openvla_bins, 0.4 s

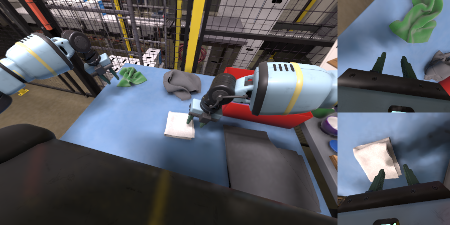R 117 46 499, -19 55 82, 96 26 5, 51. L -301 -177 604, 21 42 88, 88 -48 2, 42. Base. Head 14 54. Camera 499, 0 -58 -81

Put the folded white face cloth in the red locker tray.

115 137 143 129 121 124 118 91 115 152 124 120 91 95 128 128 128 128 128
